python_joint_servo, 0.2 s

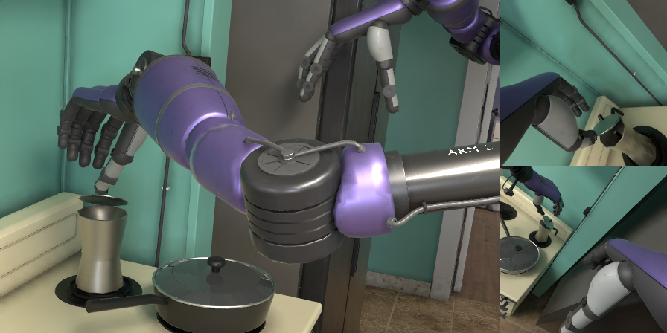R joints 97 58 -67 134 -104 98 -108, 589 -306 441, 0 0 -100, 100 0 0, 168, tips 26 -19 216, 37 182 218, 7 183 219, -22 184 213, -49 181 180. L joints 75 22 -68 75 54 -44 4, 1024 32 272, 40 -10 -91, -62 70 -35, 58, tips 26 -40 218, 37 -124 220, 7 -124 219, -22 -125 213, -48 -128 191. Torso joints 622. Camera 321 1312 660, 28 -93 -24, -95 -31 9
right.servo_j([1.698, 1.006, -1.173, 2.345, -1.819, 1.716, -1.878])
right.gripper.move(0.168)
right.move_thumb(0.026, -0.019, 0.216)
right.move_index(0.037, 0.182, 0.218)
right.move_middle(0.007, 0.183, 0.219)
right.move_ring(-0.022, 0.184, 0.213)
right.move_little(-0.049, 0.181, 0.180)
left.servo_j([1.304, 0.377, -1.188, 1.317, 0.947, -0.762, 0.076])
left.gripper.move(0.058)
left.move_thumb(0.026, -0.040, 0.218)
left.move_index(0.037, -0.124, 0.220)
left.move_middle(0.007, -0.124, 0.219)
left.move_ring(-0.022, -0.125, 0.213)
left.move_little(-0.048, -0.128, 0.191)
torso.move(0.622)

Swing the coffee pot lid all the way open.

right.servo_j([1.700, 1.003, -1.174, 2.345, -1.821, 1.720, -1.876])
left.servo_j([1.217, 0.431, -1.141, 1.348, 0.990, -0.612, 0.014])
left.gripper.move(0.072)
left.move_thumb(0.026, -0.033, 0.218)
left.move_index(0.037, -0.131, 0.220)
left.move_middle(0.007, -0.132, 0.219)
left.move_ring(-0.022, -0.132, 0.213)
left.move_little(-0.048, -0.136, 0.191)
